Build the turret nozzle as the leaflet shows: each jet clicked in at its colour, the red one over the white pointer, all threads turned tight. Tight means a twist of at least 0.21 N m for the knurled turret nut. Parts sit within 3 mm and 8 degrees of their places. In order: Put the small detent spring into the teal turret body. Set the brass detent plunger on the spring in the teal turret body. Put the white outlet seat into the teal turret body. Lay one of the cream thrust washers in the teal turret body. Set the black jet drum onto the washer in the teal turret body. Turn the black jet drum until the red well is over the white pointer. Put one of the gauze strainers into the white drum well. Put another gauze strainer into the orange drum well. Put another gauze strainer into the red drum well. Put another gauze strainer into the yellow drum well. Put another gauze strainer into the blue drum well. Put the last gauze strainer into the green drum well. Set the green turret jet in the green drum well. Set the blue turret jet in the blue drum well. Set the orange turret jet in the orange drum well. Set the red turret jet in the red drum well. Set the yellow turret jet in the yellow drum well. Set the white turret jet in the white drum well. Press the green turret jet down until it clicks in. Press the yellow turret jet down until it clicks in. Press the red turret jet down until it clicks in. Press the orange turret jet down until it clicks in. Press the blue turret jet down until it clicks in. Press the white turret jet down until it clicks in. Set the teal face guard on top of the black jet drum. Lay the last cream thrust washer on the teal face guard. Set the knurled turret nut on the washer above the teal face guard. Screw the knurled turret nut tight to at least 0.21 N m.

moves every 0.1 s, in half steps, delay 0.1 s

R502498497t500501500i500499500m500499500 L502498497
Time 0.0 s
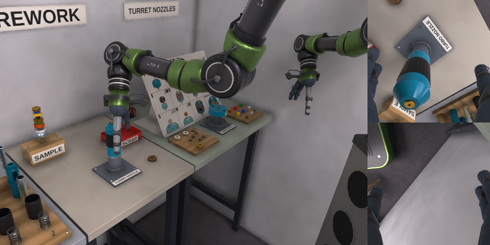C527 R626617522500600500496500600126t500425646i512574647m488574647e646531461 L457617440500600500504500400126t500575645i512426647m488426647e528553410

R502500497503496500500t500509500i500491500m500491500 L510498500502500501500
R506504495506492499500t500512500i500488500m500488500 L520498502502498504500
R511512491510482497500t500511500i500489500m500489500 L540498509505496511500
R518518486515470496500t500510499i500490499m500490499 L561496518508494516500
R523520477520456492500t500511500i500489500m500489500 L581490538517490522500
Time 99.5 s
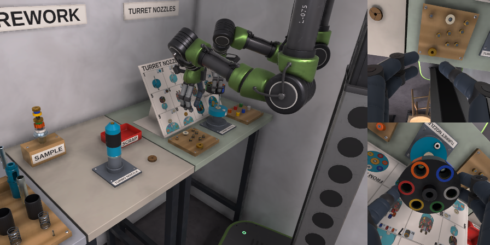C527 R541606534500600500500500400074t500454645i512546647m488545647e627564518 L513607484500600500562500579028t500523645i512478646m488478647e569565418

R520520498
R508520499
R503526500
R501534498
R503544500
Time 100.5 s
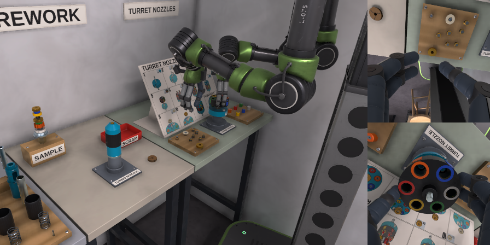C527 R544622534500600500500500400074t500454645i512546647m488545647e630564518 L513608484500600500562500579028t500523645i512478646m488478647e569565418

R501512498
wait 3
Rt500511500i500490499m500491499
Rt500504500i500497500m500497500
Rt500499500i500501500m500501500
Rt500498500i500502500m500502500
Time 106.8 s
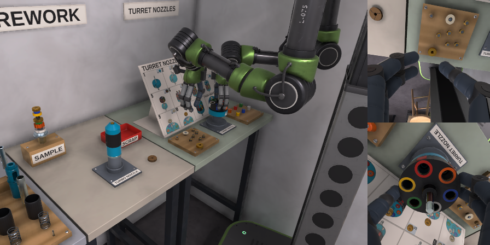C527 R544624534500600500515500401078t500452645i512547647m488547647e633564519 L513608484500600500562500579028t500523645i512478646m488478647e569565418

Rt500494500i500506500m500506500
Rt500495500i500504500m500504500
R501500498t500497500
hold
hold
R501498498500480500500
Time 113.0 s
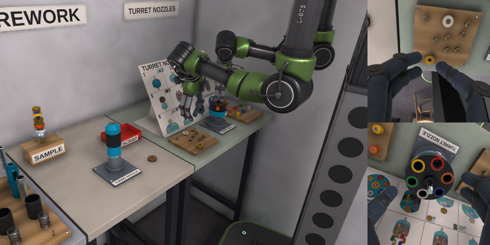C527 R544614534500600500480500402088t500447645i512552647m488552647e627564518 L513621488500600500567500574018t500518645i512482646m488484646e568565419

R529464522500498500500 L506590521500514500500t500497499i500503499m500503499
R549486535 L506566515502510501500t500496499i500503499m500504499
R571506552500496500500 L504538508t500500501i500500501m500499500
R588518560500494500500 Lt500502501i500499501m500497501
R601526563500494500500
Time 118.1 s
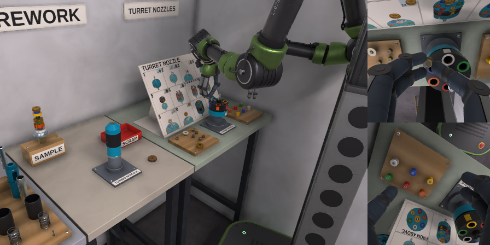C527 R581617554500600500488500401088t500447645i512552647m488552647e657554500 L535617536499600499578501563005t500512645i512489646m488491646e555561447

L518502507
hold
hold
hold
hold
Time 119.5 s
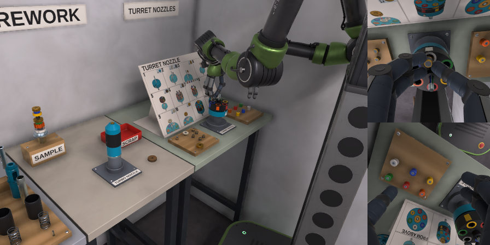C527 R581617554500600500488500401088t500447645i512552647m488552647e657554500 L539619538500600500578500562005t500512645i512489646m488491646e556561447

L503510497i500501500
Lt500501500i500499500m500499500
Lt500502500i500498500m500497500
Lt500503500i500497500
Lm500497500
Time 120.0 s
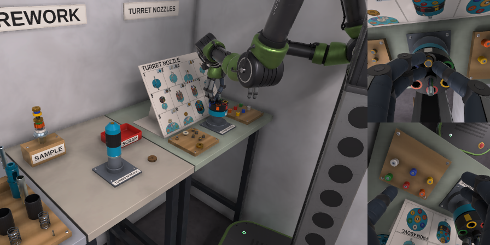C527 R581617554500600500488500401088t500447645i512552647m488552647e657554500 L539620538500600500578500562009t500514645i512487646m488489646e556561446

Li500498500m500496500
Lt500501500m500497501
Lt500501500i500499500m500497501
Lt500501500
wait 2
L500484497
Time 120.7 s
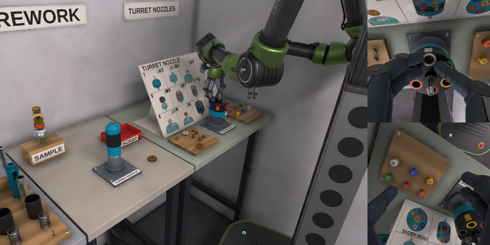C527 R581617554500600500488500401088t500447645i512552647m488552647e657554500 L539620538500600500578500562015t500516645i512484647m488485647e556561446

L495468496
L479464491
L463474479
L444494458500498500500
L432514435
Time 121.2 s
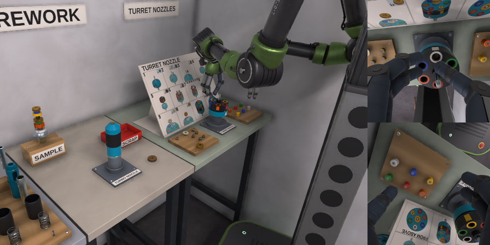C527 R582617554500600500488500401088t500447645i512552647m488552647e657554500 L534615535500600500578500562015t500516645i512484647m488485647e555561445

L434534414
L441548399
L455560392
L464566390
L472568393500502500500
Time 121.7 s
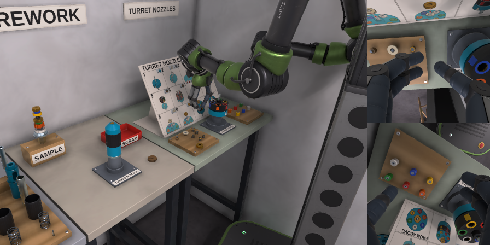C527 R581617553500600500488500401088t500447645i512552647m488552647e657554499 L521626514500600501578500563015t500516645i512484647m488485647e557564432

L475566399
L481556419
L487540440
L493522465
hold
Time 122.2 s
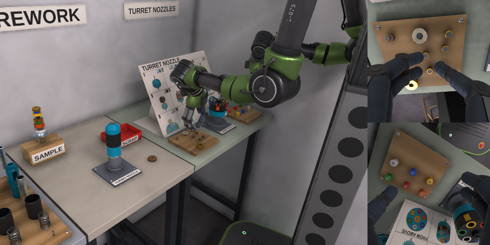C527 R581617553500600500488500401088t500447645i512552647m488552647e657554499 L517637498500600501578499562015t500516645i512484647m488485647e562565425

hold
hold
hold
L502510501
L502522501499500502500
L502532501
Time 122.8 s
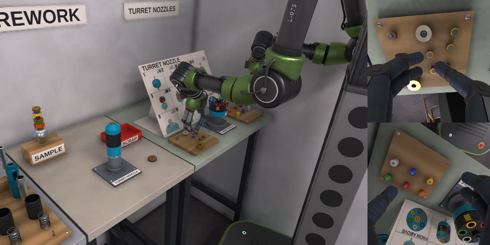C527 R581617553500600500488500401088t500447645i512552647m488552647e657554500 L517638497500600500578500562015t500516645i512484647m488485647e562565425

L499534502
L500528500
L501522498
hold
hold
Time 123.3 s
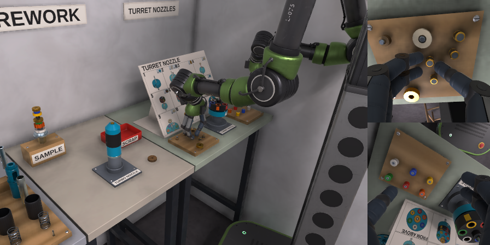C527 R581617553500600500488500401088t500447645i512552647m488552647e657554500 L517645498500600500578501562015t500516645i512484647m488485647e560565426

hold
Lt500497500i500504500m500504500
Lt500496500i500505500m500505500
Li500505500m500505500
Lt500500501i500501500m500501500
Lt500498499i500502499m500502499
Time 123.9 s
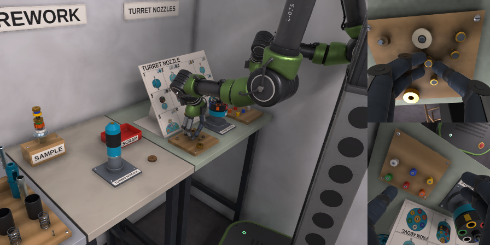C527 R581617553500600500488500401088t500447645i512552647m488552647e657554500 L517645497499600500578501562008t500513645i512488647m488489647e560565426

hold
Lt500497499i500503499m500502499
hold
hold
L500482500
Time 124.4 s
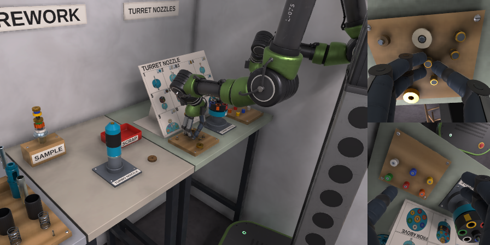C527 R581617553500600500488500401088t500447645i512552647m488552647e657554500 L517645497499600500578501562005t500512645i512489646m488491646e560565426

L505460504
L517436517
L534422531
L551414548
L564412561
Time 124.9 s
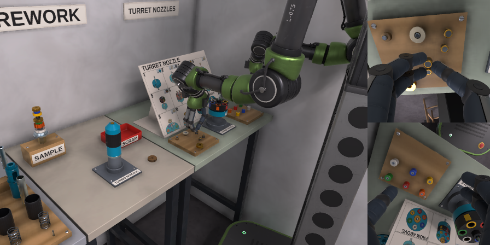C527 R581617553500600500488500401088t500447645i512552647m488552647e657554500 L521634501499600500578501562005t500512645i512489646m488491646e562565425

L572416570
L577424577
L577442580
L574462577
L559482567i500503499m500501500
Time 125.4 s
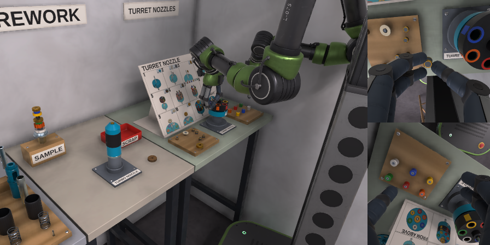C527 R582617553500600500488500401088t500447645i512552647m488552647e657554500 L536618518499600500578501562005t500512645i512489646m488491646e561564431

L544496550
L525502529
L513502513501500498500
hold
hold
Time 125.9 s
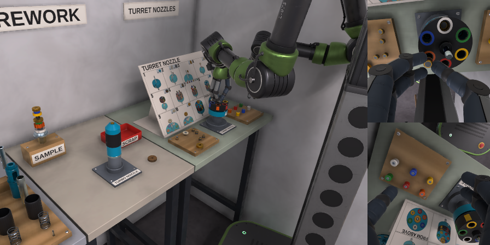C527 R582617554500600500488500401088t500447645i512552647m488552647e657554500 L543617527499600500578501562005t500512645i512489646m488492646e560564435

hold
L500508497
L498516496
L498518496
L500516497
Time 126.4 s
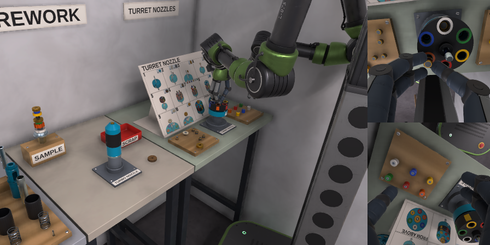C527 R582617554500600500488500401088t500447645i512552647m488552647e657554500 L543619526500600500578500562005t500512645i512489646m488492646e560564435

Lt500499500i500501500
Lt500501500i500499500m500499500
Lt500502500i500498500m500497500
L501500498t500504500i500496500m500496500
Li500497500
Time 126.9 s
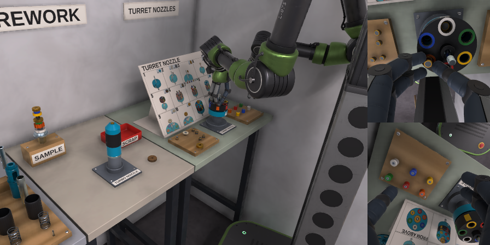C527 R582617554500600500488500401088t500447645i512552647m488552647e657554500 L543620526500600500578500562008t500514645i512487647m488490645e560564435

Lt500502500m500496500
Lm500497501
Li500499500
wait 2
L500482497
L497468495
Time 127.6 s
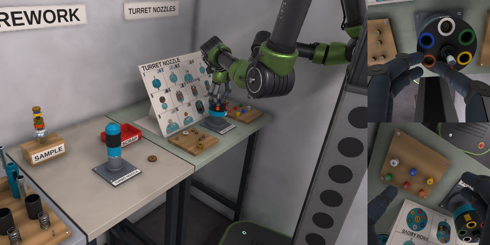C527 R582617554500600500488500401088t500447645i512552647m488552647e657554500 L543620526500600500578500562014t500516645i512485647m488486646e560564435

L489466485500498500500m500499500
L479476472500496500500t500501500
L462500455500492500500
L445524441500488500500m500499500
L436552433500486500500
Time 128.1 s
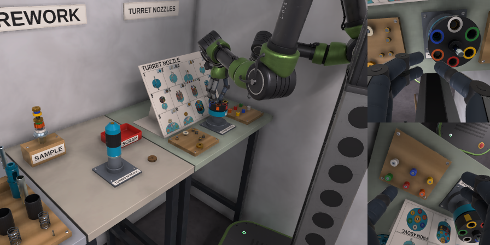C527 R582617554500600500488500401088t500447645i512552647m488552647e657554500 L538616521500600500577500564015t500517645i512485647m488485646e561564430

L432570435500486500500
L437584442500486500500
L443584450499486502500
L455570460499488502500
L467552470500490503500
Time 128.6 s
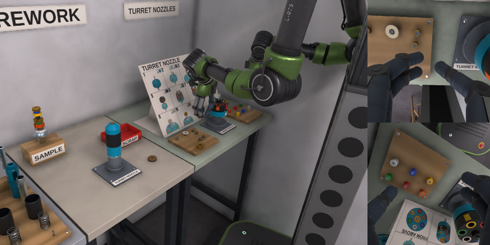C527 R581617553500600500488500401088t500447645i512552647m488552647e657554499 L525632508501600500569500572016t500517645i512485647m488484647e562565426

L481530482
hold
L500502497500500500500
hold
hold
hold
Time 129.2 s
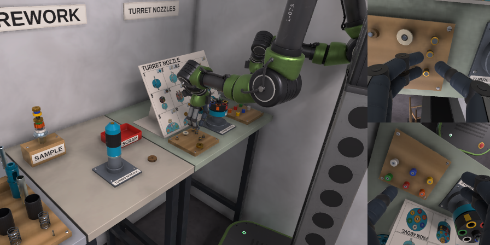C527 R581617553500600500488500401088t500447645i512552647m488552647e657554500 L521638505500600500567500574016t500517645i512485647m488484647e562565426

hold
L500510500
L500522500
L500530500
L501532498
L501528498
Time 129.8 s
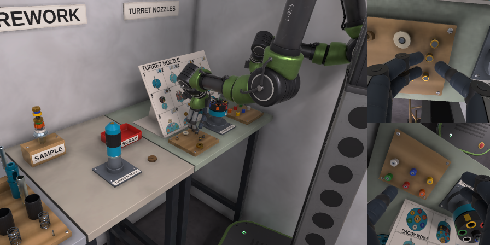C527 R581617553500600500488500401088t500447645i512552647m488552647e657554500 L521642506500600500567500574016t500517645i512485647m488484647e561565427

L501520498
L501512498
hold
hold
Lt500497500i500504500m500504500
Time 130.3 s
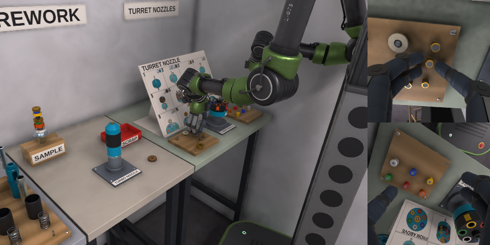C527 R581617553500600500488500401088t500447645i512552647m488552647e657554500 L521645506500600500567500574016t500517645i512485647m488484647e560564427

Lt500496500i500505500m500505500
Li500505500m500505500
Lt500496500
Lt500498499i500502499m500502499
Lt500498499i500503499
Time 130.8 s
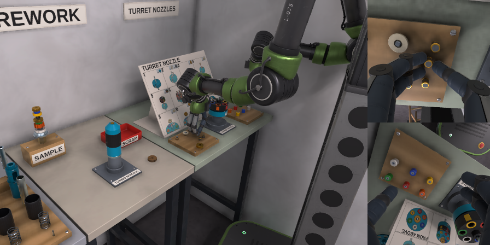C527 R581617553500600500488500401088t500447645i512552647m488552647e657554500 L521645506500600500567500574007t500513645i512489647m488489646e560564427

Lt500498499i500504499m500502499
hold
hold
L501480498
L504458501500498500500
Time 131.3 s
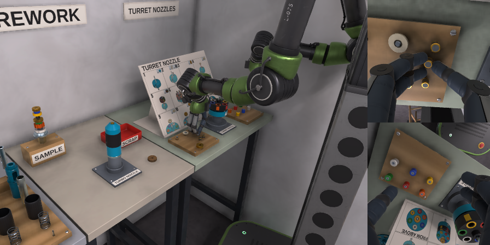C527 R581617553500600500488500401088t500447645i512552647m488552647e657554500 L521644506500600500567500574005t500512645i512490647m488491646e560564427

L519432511500496500500
L540416523500494500500
L560404534500492500500
L573402543500490500500
L583410551500488500500
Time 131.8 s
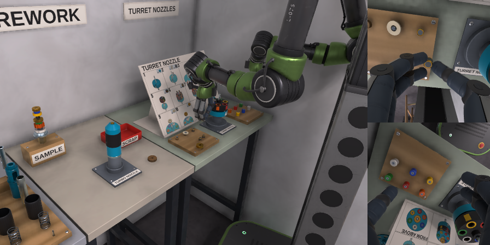C527 R581617553500600500488500401088t500447645i512552647m488552647e657554500 L530626511500600500563500577005t500512645i512490647m488491646e563565424

L588422557500486500500
L584446565501486498500
L579472568501486498500
L564494561501488498500
L546504548501490498500
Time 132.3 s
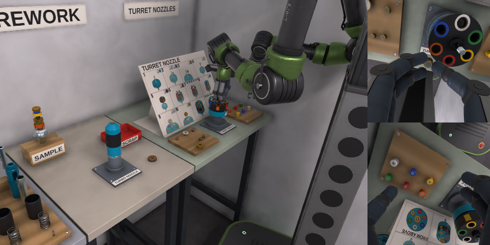C527 R582617553500600500488500401088t500447645i512552647m488552647e657554500 L547616525500600500555501584005t500512645i512490647m488491645e563564428

L527506527
hold
hold
hold
L500508497
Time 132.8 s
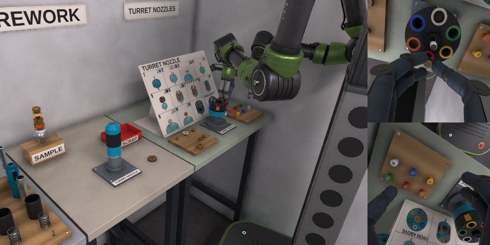C527 R582617553500600500488500401088t500447645i512552647m488552647e657554500 L550617529500600500553500585005t500512645i512490647m488491645e563564431

L500516497
L500520497
L500518497i500502499
Lt500499500i500501500
Lt500501500i500499500m500499500
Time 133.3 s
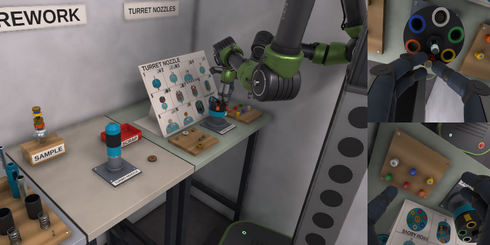C527 R582617554500600500488500401088t500447645i512552647m488552647e657554500 L550620529500600500553500585005t500512645i512489647m488491645e563564430

Lt500502500i500498500m500497500
Lt500504500i500496500m500496500
Li500497500
Lt500501500
hold
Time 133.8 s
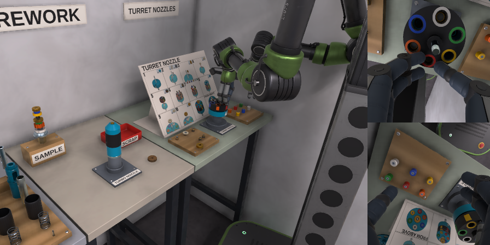C527 R582617554500600500488500401088t500447645i512552647m488552647e657554500 L550620529500600500553500585012t500516645i512486647m488487646e563564430

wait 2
L500486497
L498472496500498500500
L490464487500496500500i500498500m500498500
L481470473500492500500t500501501m500498501
L463486454500484500500m500498501
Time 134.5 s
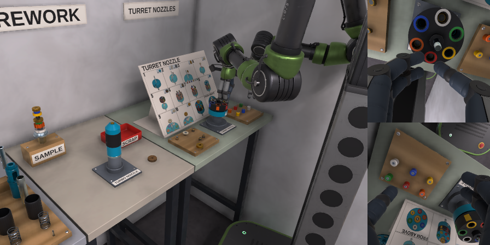C527 R582617554500600500488500401088t500447645i512552647m488552647e657554500 L549616528500600500552500586013t500516645i512485647m488486646e563564430

L446502440500478500500m500498501
L429522435499472502500
L418540442499470502500
L414560457499468502500
L415572468500468500500
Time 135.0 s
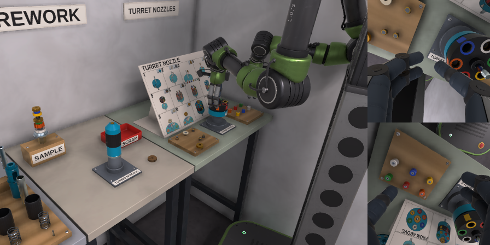C527 R582617553500600500488500401088t500447645i512552647m488552647e657554500 L534621515500600500533500594015t500517646i512484647m488484647e565565421

L421578479500468500500
L430574484500472503500
L445562488500478503500
L461546491500484503500
L477526496
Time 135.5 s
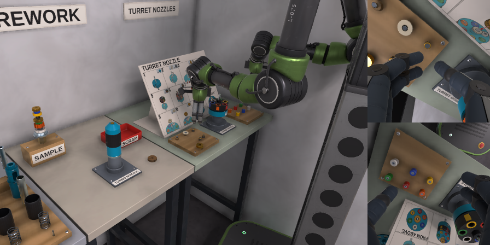C527 R581617554500600500488500401088t500447645i512552647m488552647e657554500 L520635511500600500515500599015t500517646i512484647m488484647e564565423

L491510498
hold
hold
L501510498
L503522497
L503530497
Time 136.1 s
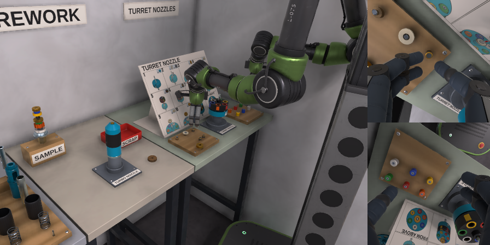C527 R582617553500600500488500401088t500447645i512552647m488552647e657554500 L518638511500600500512500599015t500517646i512484647m488484647e563565424

L501532498
L501528498
L501522498
hold
hold
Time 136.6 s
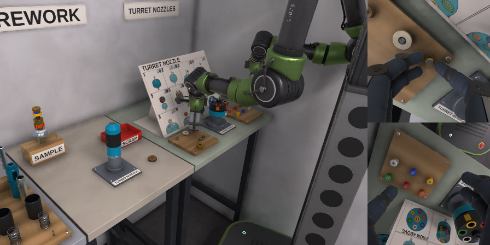C527 R581617553500600500488500401088t500447645i512552647m488552647e657554500 L518645511500600500512500599015t500517646i512484647m488484647e563565425

hold
Lt500495500i500505500m500504500
Lt500494500i500506500m500505500
Lm500505500
Lt500496499i500503499m500503499
Lt500496498i500503498
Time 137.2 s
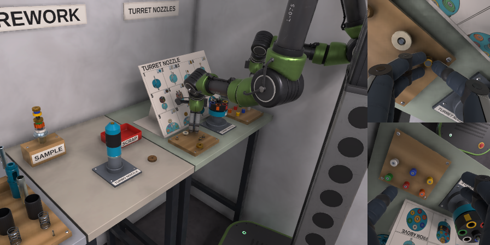C527 R581617553500600500488500401088t500447645i512552647m488552647e657554500 L518645511500600500512500599007t500512646i512488647m488489647e563565425

Lt500495498i500505498m500503499
Lt500496499
Lt500497499
hold
hold
